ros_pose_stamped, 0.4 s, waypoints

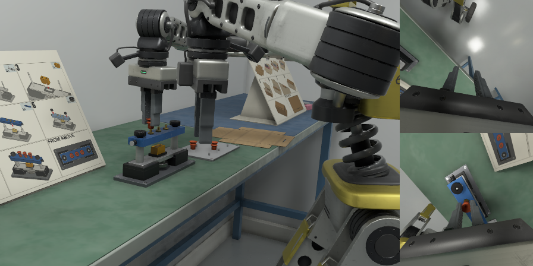R 435 21 129, 0 0 -100, 78 -63 0, 18. L 301 288 167, 0 0 -100, -25 97 0, 36. Base. Camera 255 1020 331, 7 -97 -22, -100 -8 5
right_pose: {position: {x: 0.4352, y: 0.0207, z: 0.1291}, orientation: {x: -0.903, y: -0.430, z: 0.002, w: 0.000}}
right_gripper: {position: 0.0183}
left_pose: {position: {x: 0.3010, y: 0.2877, z: 0.1668}, orientation: {x: -0.124, y: 0.992, z: 0.000, w: 0.001}}
left_gripper: {position: 0.0358}
base: {forward: 0.0000, left: 0.0000, turn_left: 0.000}

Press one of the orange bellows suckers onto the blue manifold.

right_pose: {position: {x: 0.4351, y: 0.0206, z: 0.1176}, orientation: {x: -0.903, y: -0.430, z: 0.001, w: 0.000}}
right_gripper: {position: 0.0000}
left_pose: {position: {x: 0.3009, y: 0.2874, z: 0.1670}, orientation: {x: -0.124, y: 0.992, z: 0.000, w: 0.001}}
base: {forward: -0.0001, left: 0.0000, turn_left: 0.000}
